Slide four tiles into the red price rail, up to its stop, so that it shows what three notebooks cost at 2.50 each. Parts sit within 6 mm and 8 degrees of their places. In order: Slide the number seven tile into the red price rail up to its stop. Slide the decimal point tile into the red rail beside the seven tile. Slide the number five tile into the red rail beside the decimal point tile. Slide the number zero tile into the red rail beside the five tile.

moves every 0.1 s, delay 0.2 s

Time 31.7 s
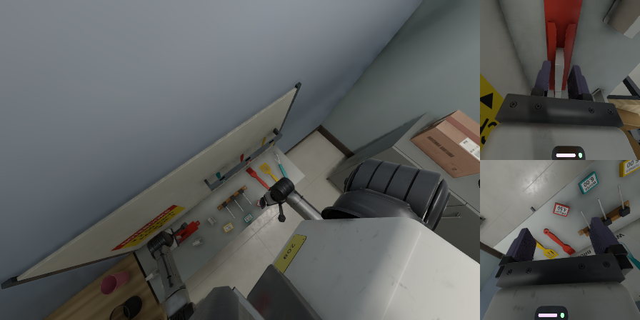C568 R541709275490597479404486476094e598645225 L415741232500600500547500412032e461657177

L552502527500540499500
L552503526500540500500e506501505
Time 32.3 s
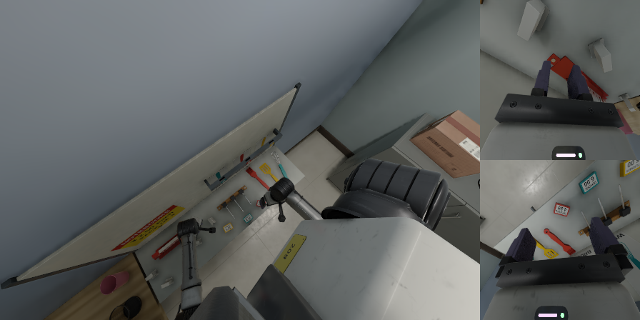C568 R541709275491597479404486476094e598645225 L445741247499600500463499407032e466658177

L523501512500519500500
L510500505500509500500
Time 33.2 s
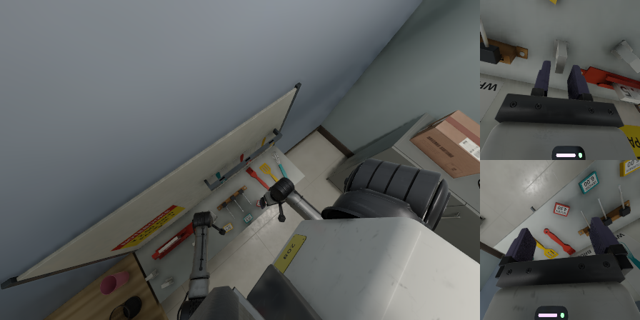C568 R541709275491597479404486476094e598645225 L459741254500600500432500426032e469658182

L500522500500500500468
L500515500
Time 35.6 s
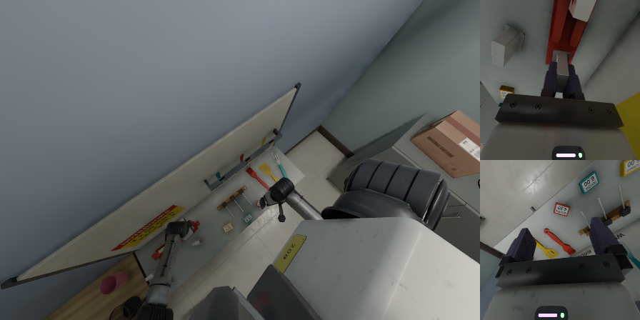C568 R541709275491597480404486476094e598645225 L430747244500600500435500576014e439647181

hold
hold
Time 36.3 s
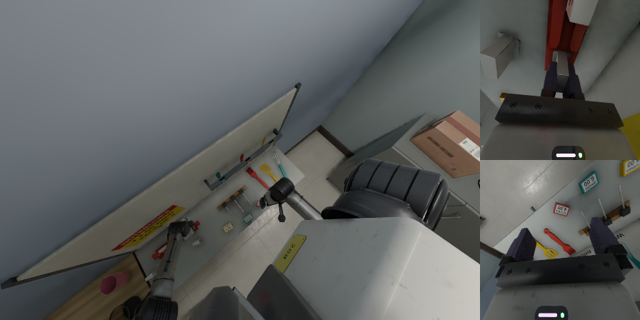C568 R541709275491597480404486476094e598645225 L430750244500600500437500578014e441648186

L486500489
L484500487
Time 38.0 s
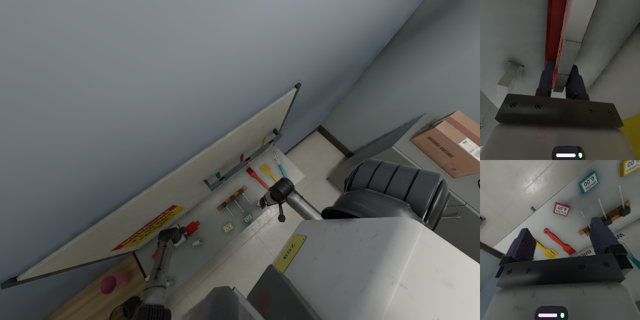C568 R541709275491597479404486476094e598645225 L420751236500600500437500578024e437646181

L500486500
L501473499500500500523
L505463491
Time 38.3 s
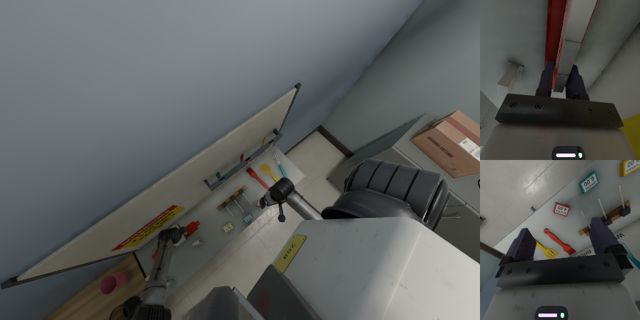C568 R541709275491597480404486476094e598645225 L420750236500600500437500578024e437646181

L513462483e482486458
L521463475
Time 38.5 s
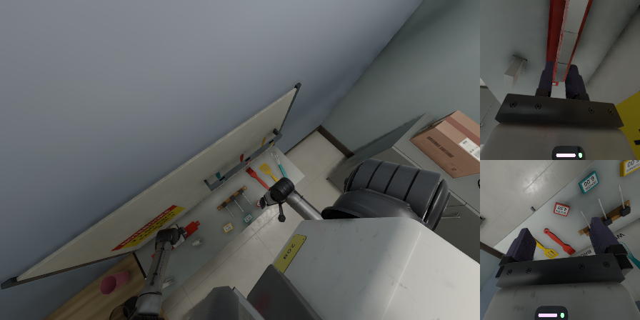C568 R541709275490597479404486476094e598645225 L420743236500600500437500578024e435645177

L524468470
L523475473
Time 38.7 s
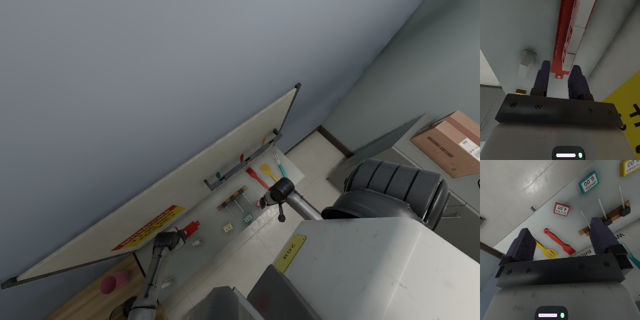C568 R541709275491597479404486476094e598645225 L423735232500600500437500578038e431642168

L517482479
L509490489
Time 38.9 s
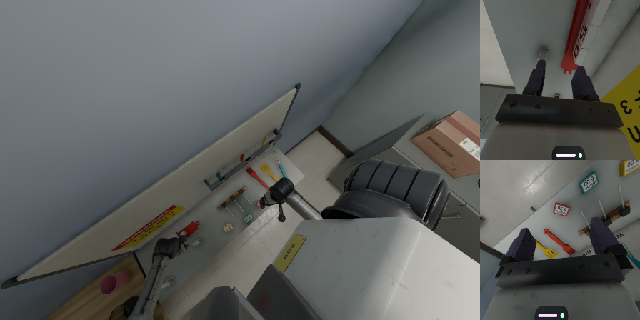C568 R541709275491597479404486476094e598645225 L428729226500600500437500578047e429639159

L504497495
hold
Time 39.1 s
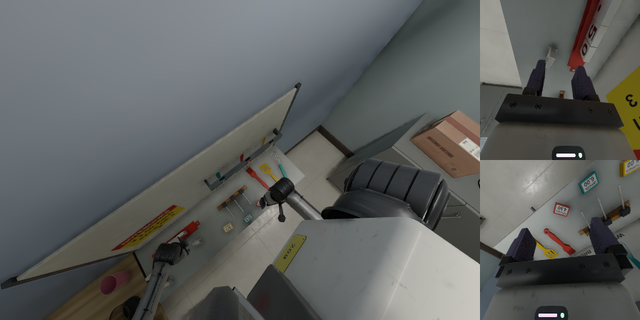C568 R541709275491597479404486476094e598645225 L431726222500600500437500578047e428638153

hold
hold
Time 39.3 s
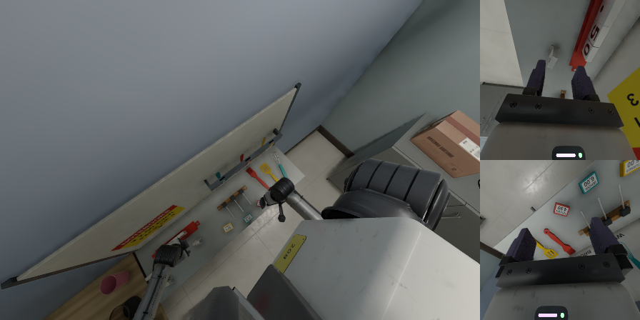C568 R541709275491597479404486476094e598645225 L432726222500600500437500578047e428637152

hold
hold
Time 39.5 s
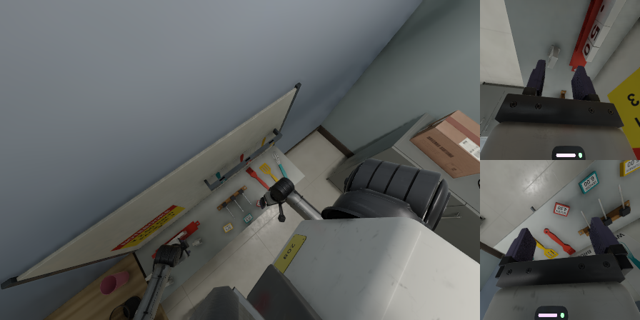C568 R541709275491597480404486476094e598645225 L432726222500600500437500578047e428637152

hold
hold
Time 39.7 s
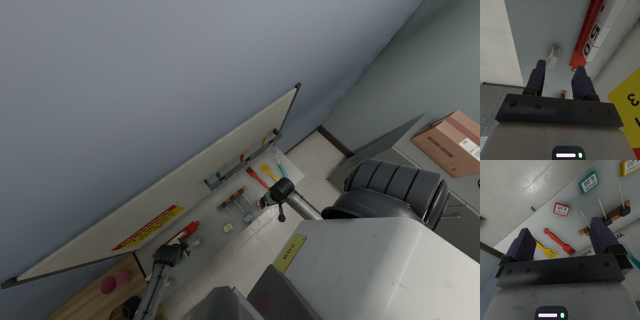C568 R541709275491597480404486476094e598645225 L432726222500600500437500578047e428637152

hold
hold
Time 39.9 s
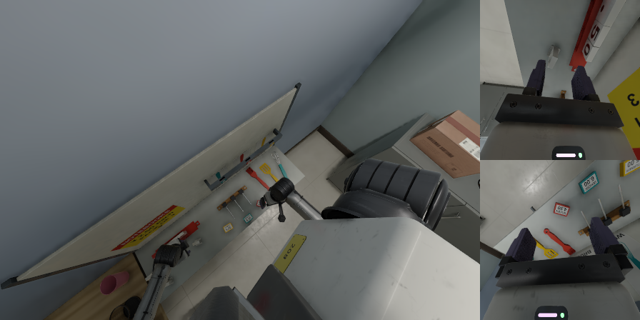C568 R541709275491597480404486476094e598645225 L432726222500600500437500578047e428637152

done
